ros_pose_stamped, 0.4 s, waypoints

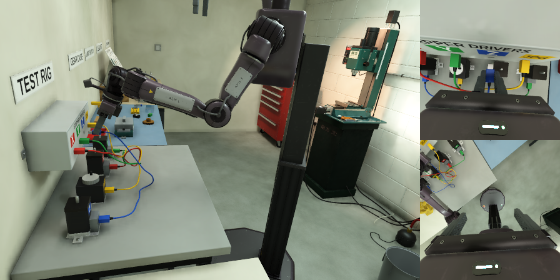R 375 24 644, 0 0 -100, 0 -100 0, 110. L 598 430 210, 37 21 -91, 51 -86 1, 18. Base. Camera -16 1173 559, 23 -90 -37, -95 -28 8
right_pose: {position: {x: 0.3752, y: 0.0241, z: 0.6440}, orientation: {x: 1.000, y: 0.000, z: -0.001, w: 0.001}}
right_gripper: {position: 0.1100}
left_pose: {position: {x: 0.5985, y: 0.4299, z: 0.2098}, orientation: {x: -0.941, y: -0.260, z: -0.210, w: 0.055}}
left_gripper: {position: 0.0177}
base: {forward: 0.0000, left: 0.0000, turn_left: 0.000}

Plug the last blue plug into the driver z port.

right_pose: {position: {x: 0.3752, y: 0.0234, z: 0.6440}, orientation: {x: 1.000, y: 0.000, z: -0.002, w: 0.001}}
left_pose: {position: {x: 0.6015, y: 0.4314, z: 0.2102}, orientation: {x: -0.942, y: -0.255, z: -0.211, w: 0.058}}
left_gripper: {position: 0.0000}
base: {forward: -0.0002, left: -0.0001, turn_left: 0.000}
